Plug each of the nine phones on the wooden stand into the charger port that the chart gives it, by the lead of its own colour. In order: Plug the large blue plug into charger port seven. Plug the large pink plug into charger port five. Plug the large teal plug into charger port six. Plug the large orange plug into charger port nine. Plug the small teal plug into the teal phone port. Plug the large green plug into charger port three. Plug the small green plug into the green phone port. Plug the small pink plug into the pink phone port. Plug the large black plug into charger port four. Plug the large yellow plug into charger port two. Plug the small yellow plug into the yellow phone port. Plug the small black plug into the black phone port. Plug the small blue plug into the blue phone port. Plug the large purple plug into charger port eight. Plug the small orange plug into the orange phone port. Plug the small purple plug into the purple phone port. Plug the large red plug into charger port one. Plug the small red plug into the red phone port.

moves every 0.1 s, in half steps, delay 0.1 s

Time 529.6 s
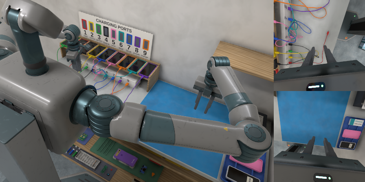C543 R591687424500600500588500453039e591626338 L426704499500600501481501402040e341639513

L545564404498550501500
L526594441497530499500e550560501
L510612472497514499500
L501614488
L497596495
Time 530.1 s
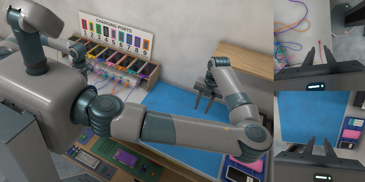C543 R591687424500600500588500453039e591626338 L434721483499600500453499412040e356649516

L498572496
L497544499
L499522498
L497508499
hold
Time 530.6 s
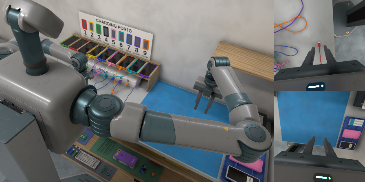C543 R591687423500600500588500453039e591626338 L434734483499600500453499412040e355658513

hold
hold
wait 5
L496514502500504500489
L496530502500508500481
L495544503500510500500
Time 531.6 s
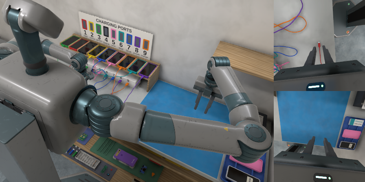C543 R591687423500600500588500453039e591626338 L434735483499600500452499412021e355659513

L496546500501510497500
L496540500
L497532499
L497518499
L496508497500500500500
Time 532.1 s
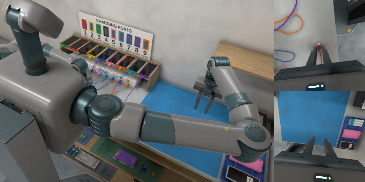C543 R591687423500600500588500453039e591626338 L434744483500600500448500415021e354663511

L497502499
L497500499500500500490
hold
hold
hold
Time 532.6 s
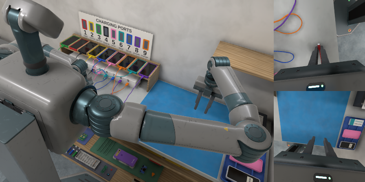C543 R591687423500600500588500453039e591626338 L433745483500600500447500415012e354664511

hold
L497500499
L497504499
L497506499
L497508499
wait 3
L500502500500500500494
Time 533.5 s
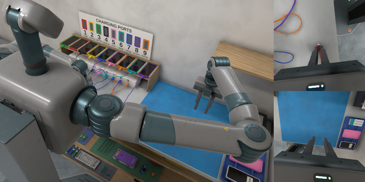C543 R591687423500600500588500453039e591626338 L433746483500600500447500415012e354664511

L498502501500500500494
L497502499500500500494
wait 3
L491478505500494500500
L482454509500488500500
L469420519500480500500
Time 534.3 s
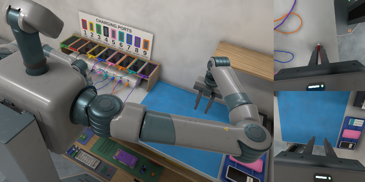C543 R591687424500600500588500453039e591626338 L433744484500600500449500414011e354664511

L454402524500472500500e448436505
L441396533500464500500e429426499
L429400542500458500500
L418416550498454501500
L407432556498452501500
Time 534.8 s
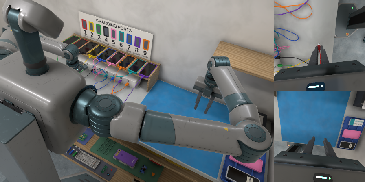C543 R591687423500600500588500453039e591626338 L422724491501600500471500404011e341651511

L399442562499452503500
L396448564501452502500
L397448566501450502500
L398450565500450500500
L401450566500446500500
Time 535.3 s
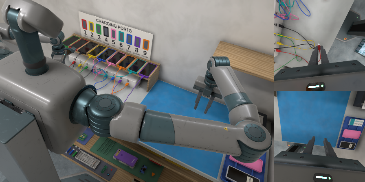C543 R591687424500600500588500453039e591626338 L401712504500600499508499400011e318640501

L407452572500440500500
L414464590501424502500
L423476611501410502500
L431488627501404502500e496488497
L443496636501410502500
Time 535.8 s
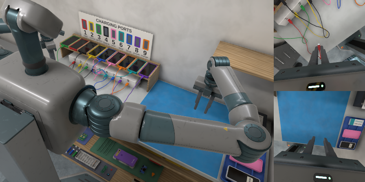C543 R591687423500600500588500453039e591626338 L382704524500600499558499419011e304634490

L469504638503428501500
L497508637503448501500
L528510630504470503500
L547512624504484503500
L558514619
